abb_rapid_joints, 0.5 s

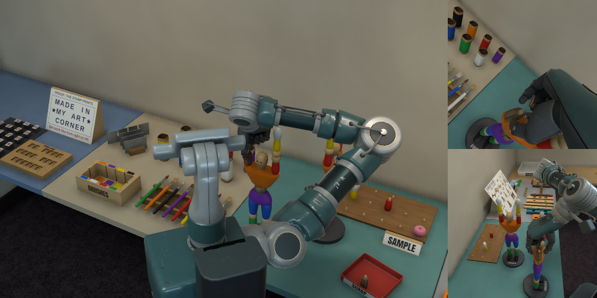R joints -37 118 68 126 86 -100 95, 434 -236 325, 2 2 -100, 79 -61 0, 17, tips 15 24 124, 15 69 125, 6 43 74, -10 40 66, -21 39 59. Torso joints 575. Base. Camera -730 219 1187, 78 -26 -57, -32 -95 -1
MoveAbsJ [-37.3,118.2,68.0,126.4,86.4,-100.0,94.6], vmax, fine, tool0;
g_MoveTo 17.4;
Set_thumb [15.1,24.1,124.2];
Set_index [15.4,69.4,125.5];
Set_middle [6.2,43.5,74.1];
Set_ring [-9.9,40.0,65.8];
Set_little [-21.5,38.8,59.4];
Set_torso [575.3];
Set_base [0.0,0.0,0.0];

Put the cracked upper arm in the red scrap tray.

MoveAbsJ [-38.4,117.7,66.6,128.1,84.8,-98.6,96.0], vmax, fine, tool0;
g_MoveTo 6.9;
Set_thumb [15.2,31.1,124.2];
Set_index [15.5,60.7,125.6];
Set_middle [6.2,43.5,75.1];
Set_ring [-9.9,40.0,66.8];
Set_little [-21.3,38.8,59.4];
Set_base [-0.1,-0.1,0.0];
